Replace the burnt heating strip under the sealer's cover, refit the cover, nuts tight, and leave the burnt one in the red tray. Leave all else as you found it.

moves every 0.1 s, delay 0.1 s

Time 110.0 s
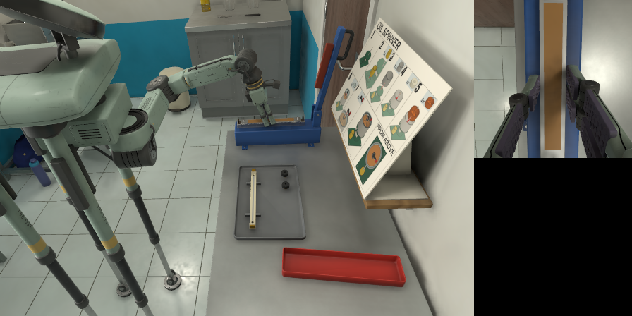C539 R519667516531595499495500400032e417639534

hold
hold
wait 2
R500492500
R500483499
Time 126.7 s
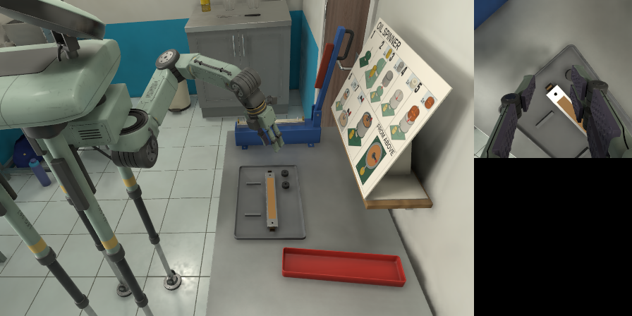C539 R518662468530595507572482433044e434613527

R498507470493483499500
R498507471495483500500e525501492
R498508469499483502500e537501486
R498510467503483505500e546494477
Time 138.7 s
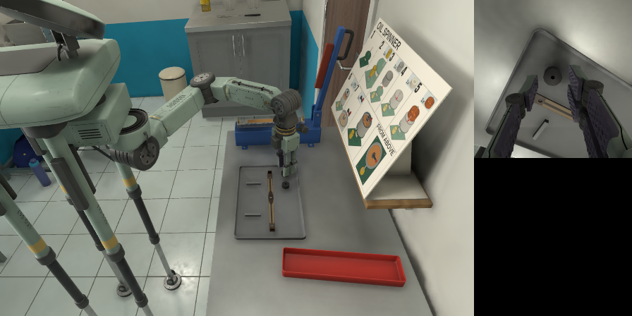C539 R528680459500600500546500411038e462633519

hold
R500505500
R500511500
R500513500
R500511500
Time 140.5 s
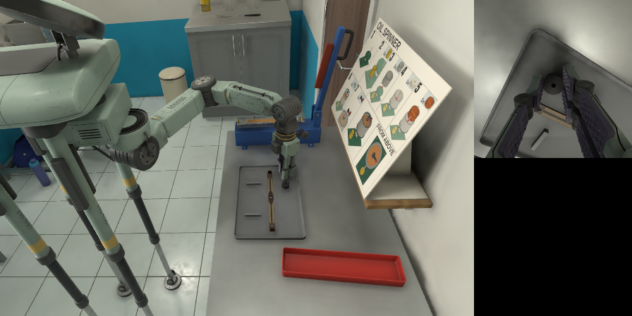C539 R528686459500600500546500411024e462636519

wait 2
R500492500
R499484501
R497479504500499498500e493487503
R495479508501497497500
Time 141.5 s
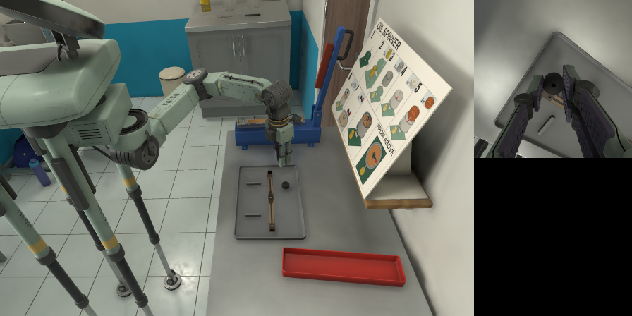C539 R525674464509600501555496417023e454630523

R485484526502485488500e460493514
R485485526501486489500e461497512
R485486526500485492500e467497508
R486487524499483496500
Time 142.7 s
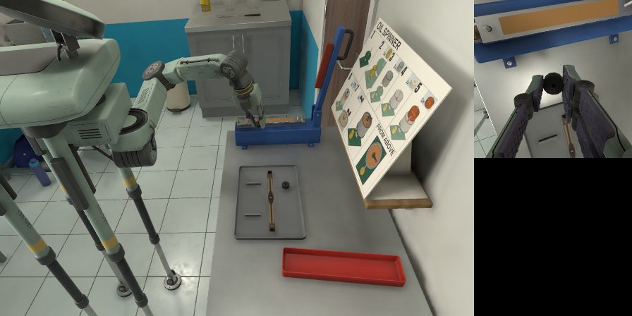C539 R507657497526595515595477478023e417625533

R483492526492485508500e484480495
R484492525492485509500e491486496
R485494524492486509500e492485495
R485495522492487509500e492481494
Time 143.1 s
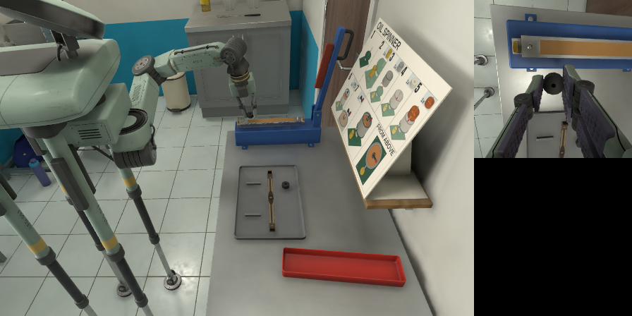C539 R500653508513599509599486502023e410618531

R488498517494488508500e496487496
R492502512496491506500e500494498
R495509508497495503500
R497513505
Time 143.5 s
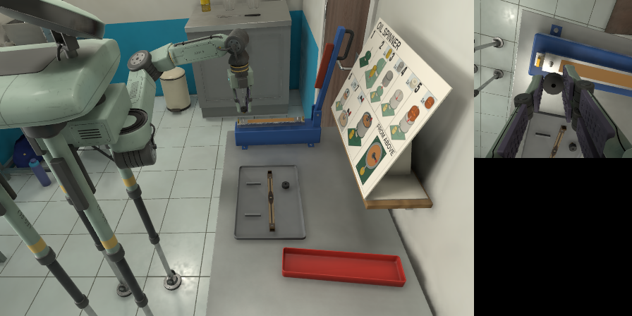C539 R495652516501600501598499520023e408613530

R498515503500500500500
R499514501
R500509500
hold
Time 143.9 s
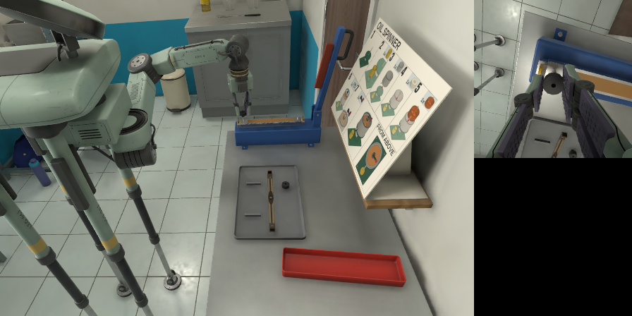C539 R494658517500600500598500522023e407616531

hold
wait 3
R500502500
R500504500
R500505500
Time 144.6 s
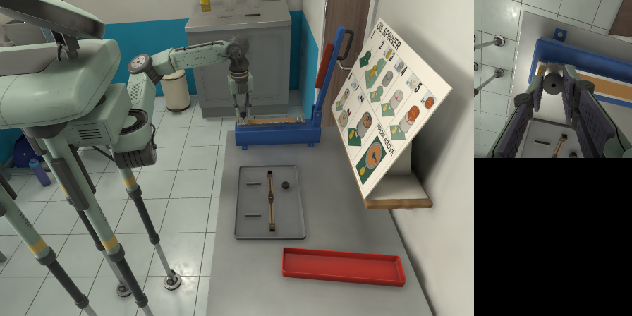C539 R494659517500600500598500521023e407617531

R500505500
R500505500
R500505500e499500500
R500505500e499497499
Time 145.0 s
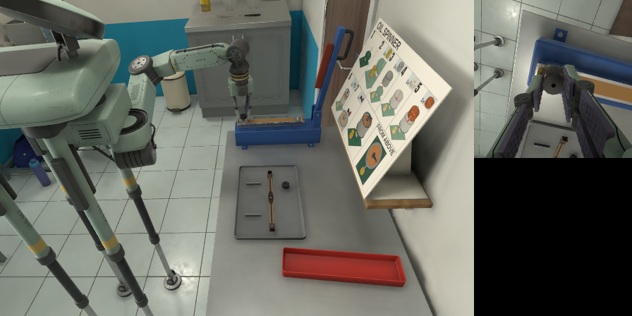C539 R494662517500600500598500521023e407618531

R500505500e499500500
R500504499
hold
R500503500
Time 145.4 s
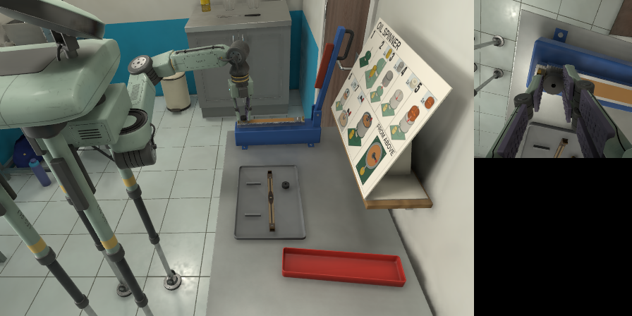C539 R494663517500600500598500522023e406618531

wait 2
R500503500500505500500
R501504499500512500500
R501504499500526500500e503508502
R501504499500539500500e501503501
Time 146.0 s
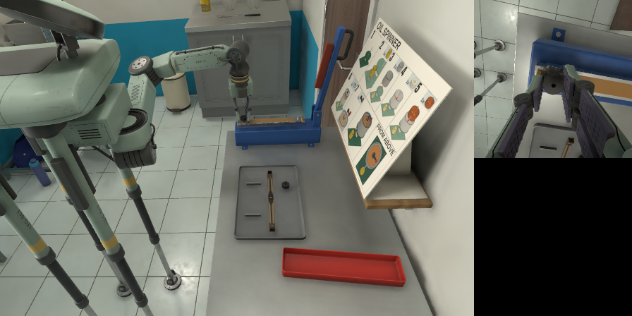C539 R494663517500600500600500509023e407619531

R500504499500546500500e499497499
R500504499500547500500e500504501
R500504499500547501500e501504501
R500504499499548501500e500499500
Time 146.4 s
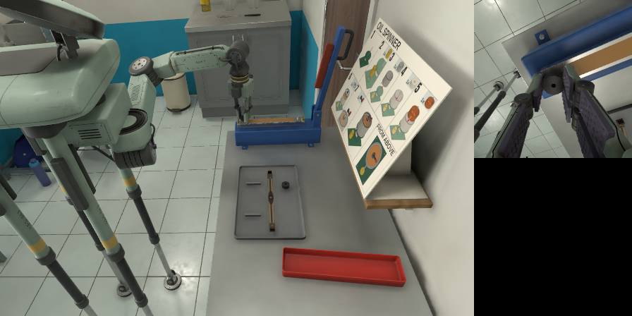C539 R495663517501600501585500447023e407619531

R500504499499547501500e500503501
R500504499500547500500e502509502
R500504499500548500500e502513503
R500504499500541501510e504512503
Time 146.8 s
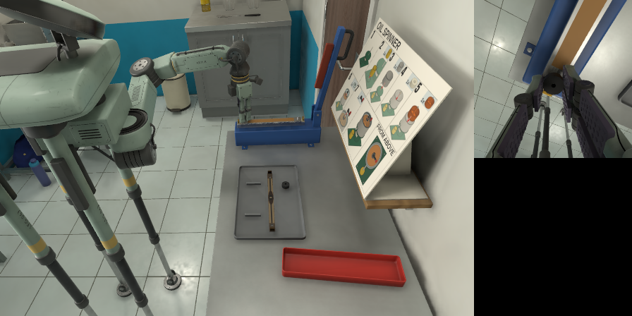C539 R495663517501600500522500403023e407622532

R499504499499504501509e501504501
R499503499499467500500e497493498
R500500500500448500500
R500499500500445500500e497482495
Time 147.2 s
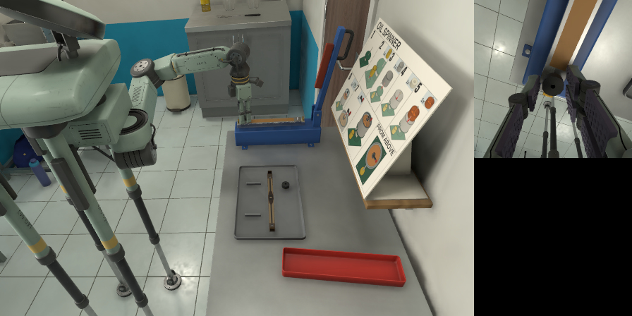C539 R495664517500600500541500409033e407621532

R500500500500444500500
R500499500500444500500e496481494
R499500498500444500500
R499500495499445500500e498483494
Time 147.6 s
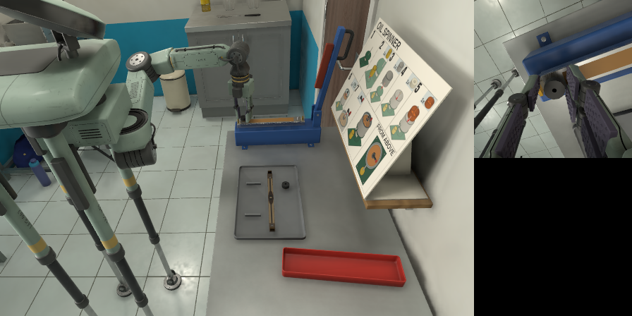C539 R495663519500600501595500469033e406614530

R500501492498445500500e500495498
R501501489498444500500
R503501486497443499500e502501501
R506502483497443498500e502503502
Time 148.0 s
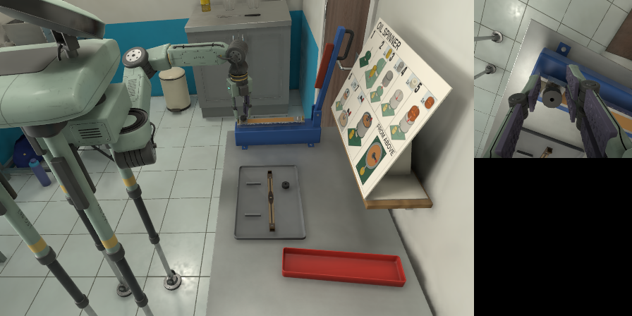C539 R494663520500600502588500548032e404609528

R501501498499443499500e500505502
R499500502499442499500e499503501
R500499501499444500500
R501499499499444500500e500500500
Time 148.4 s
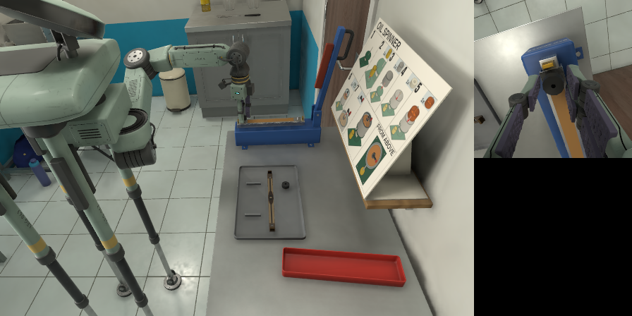C539 R495663517500600500523500597033e405610528

R500500500500443500500e500501500
R500500500500444500500e500503501
R500499500500443500500
R500500500500444500500e500502501
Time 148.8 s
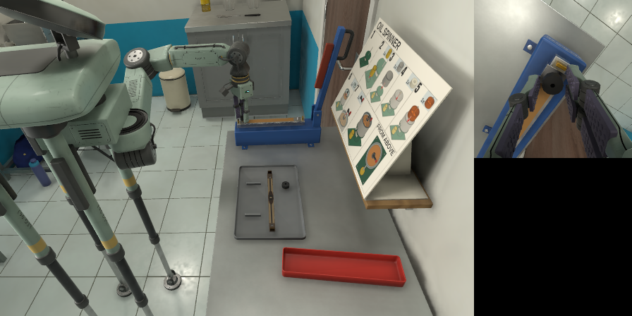C539 R495663517500600500435500576033e405609528

R500500500500444500500
R500500500500444500500e500503501
R500499500500444500500
R500500500500444500500e500502501
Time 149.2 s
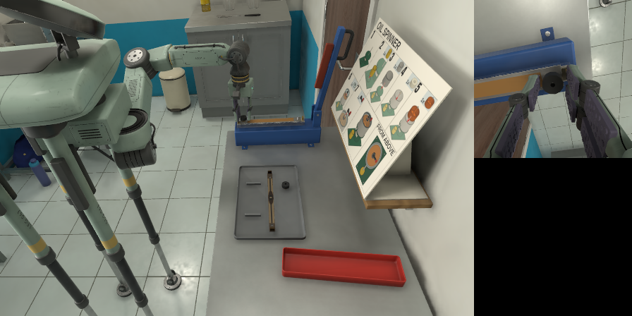C539 R495663517500600500401500513033e405610528

R500499500500444500500e500500500
R500500499500444500500
R500500500500443500500e499493497
R500500500500451500489e500500500
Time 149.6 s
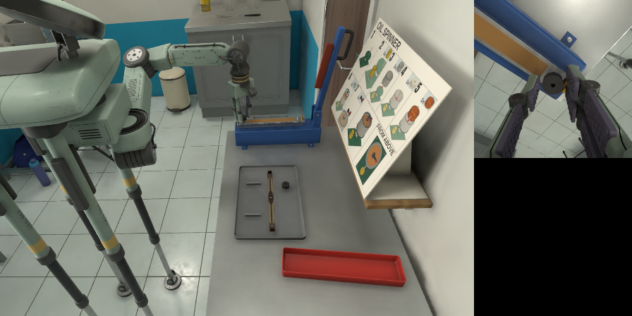C539 R495663517500600500430500428033e405608527

R500500501500489500500
R500500500500532500500
R500500500500553500500e503519507
R500500499500556500500
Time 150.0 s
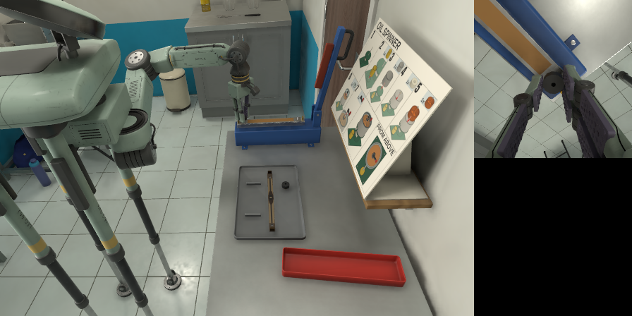C539 R495663517500600500422500437024e406612529

R500500499500557500500e503518506
R499500500500556500496
R499500500500557500500e500503501
R499500500500556500500e500497499
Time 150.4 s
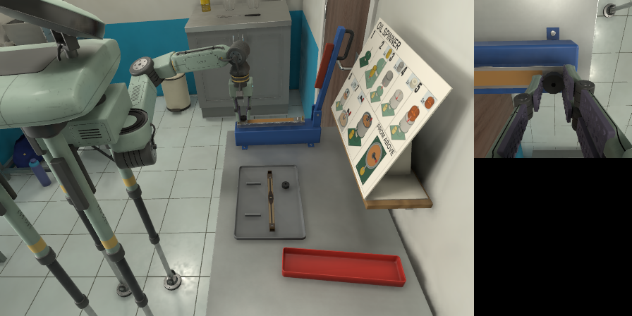C539 R495663517500600500401500517024e407620532

R499500500500556500500e501501500
R499500500500557501500e500497499
R499500500500556500500
R499500500500556500500e500500500
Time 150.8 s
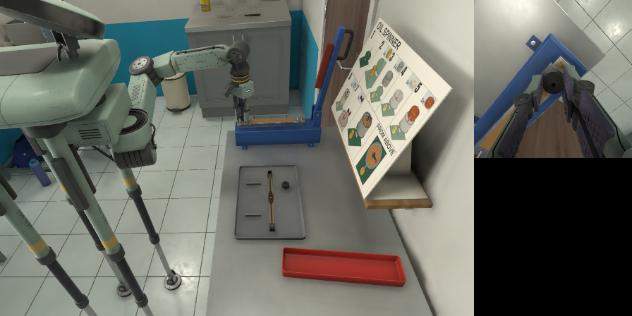C539 R495663517500600500446500584024e407619531

R500500500500556500500e500496499
R500500500500556500500e501503501
R500500501500556500500e500500500
R500500501500556500500e500497499
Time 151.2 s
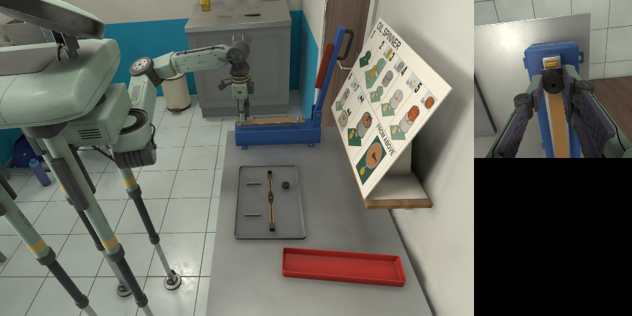C539 R495663517500600500526500597024e407620532

R500500500501556500500e499496499
R500500500500556500500e500499500
R500500500500556500500e501504501
R500500500500556500500e499500500
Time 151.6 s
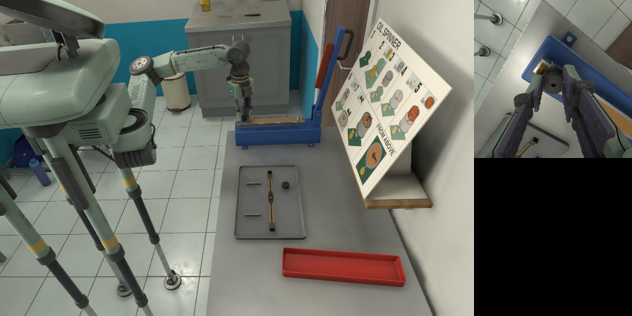C539 R495663517500600500589500545024e407619531

R500500500500556500500e499499500
R500500500500555500500e500503501
R500500500500557500500e499498499
R500500500500556500500e500501500
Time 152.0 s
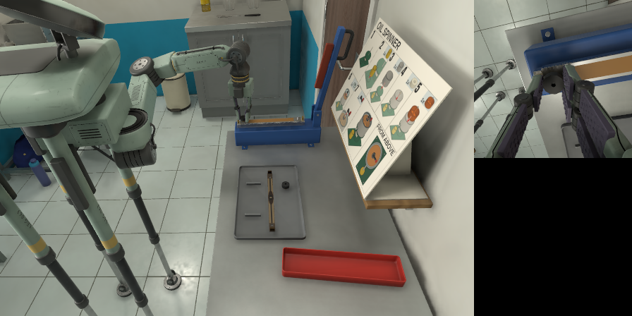C539 R495663517500600500594500466024e407619532

R500500500500557500500e500500500
R500500500499556500500e499499500
R500500499499557500500e501504501
R500500499500552500500
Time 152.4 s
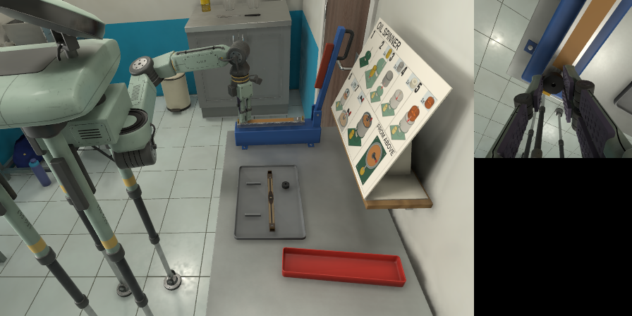C539 R495663517500600500538500407024e407619531

R500500499500534500500
hold
hold
hold
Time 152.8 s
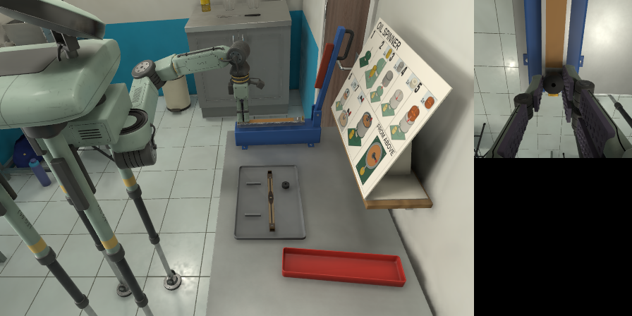C539 R495663517500600500498500400024e408623532

R500500500500477500510e497491498
R500500499500454500509
R500500499500445500500e495482495
R500500500500443500500
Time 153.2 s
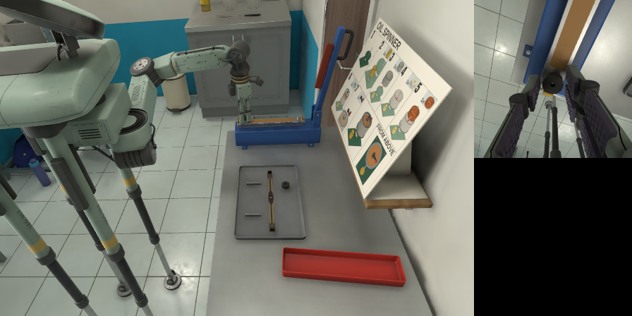C539 R495663517500600500540500408033e407620532

R500499501500443500500e495481494
R500499500500444500500
R499500500500443500500e496481493
R500500500500444499500e497493497
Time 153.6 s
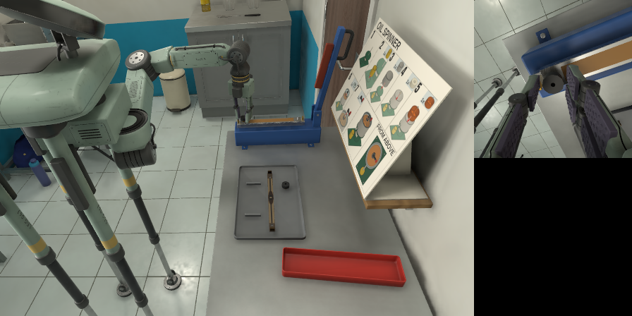C539 R495663517500600500595500468033e406612529

R500500501500444499500
R500500500500443500500e500500500
R500500500500445500500e501500500
R500500500500444500500e501503501
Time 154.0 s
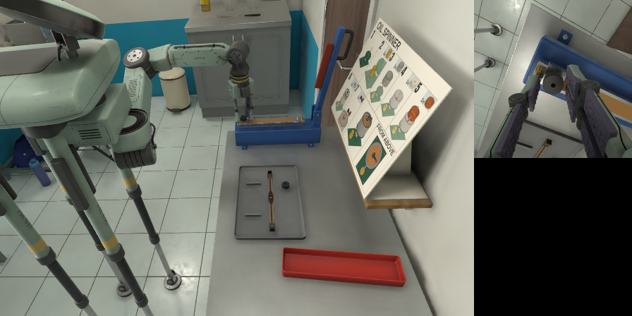C539 R495663517500600500587500549033e405609528

R500500500500443500500e500502501
R500500500500444500500
R500500500500444500500e500499500
R500500500500444500500e500500500
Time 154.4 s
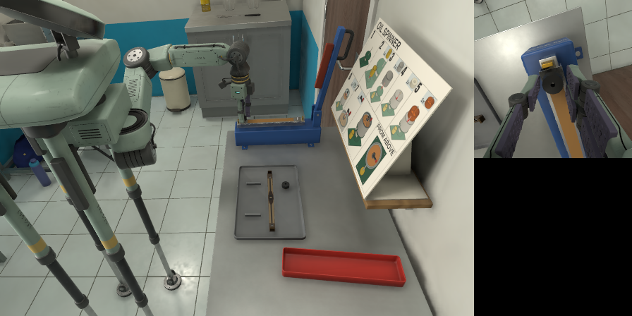C539 R495663517500600500523500597033e405609528

R500500500500444500500e501503501
R500499500500444500500
R500500500500444500500e500502501
R500500500500444500500
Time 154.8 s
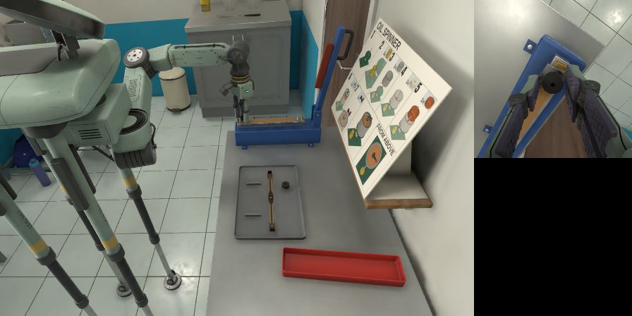C539 R495663517500600500444500583033e405609528

R500500500500443500500e500505502
R500500500500443500500
R500500500500444500500e499500500
R500499500500444500500e499500500
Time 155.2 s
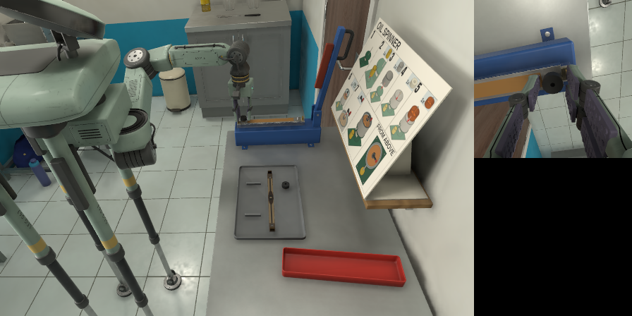C539 R495663517500600500400500502033e405609528

R500500499500444500500e500503501
R500500500500444500500e500501500
R500500500500444500500
R500500500500451500488
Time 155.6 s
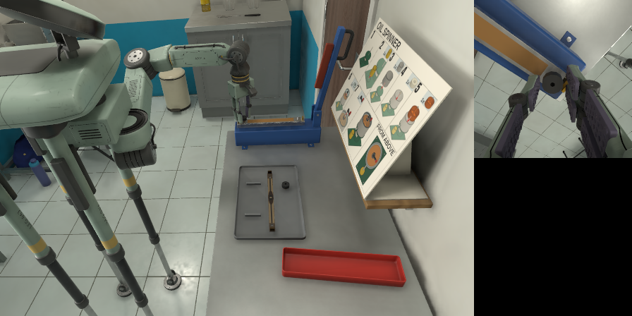C539 R495663517500600500423500436033e405610528

R500500500500490500500
R500500500500532500500e501510504
R500501500500552500500
R500500499500556500500e503518507
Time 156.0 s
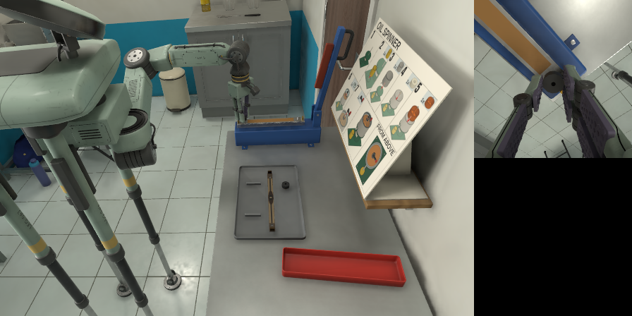C539 R495663517500600500421500438025e405610528

R500500499500556500500
R500500499500556500496e503518506
R499500500500557500500e503517505
R499500500500556500500e500501500
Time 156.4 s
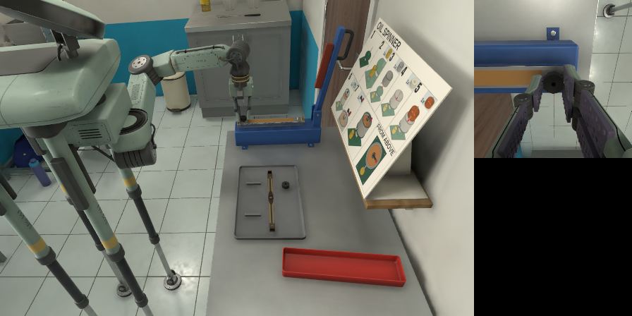C539 R495663517500600500401500517024e407618531

R499500500500556500500e500498499
R499500500500557500500e501504501
R500500500500556501500e500499500
R500500500500555501500e501499500
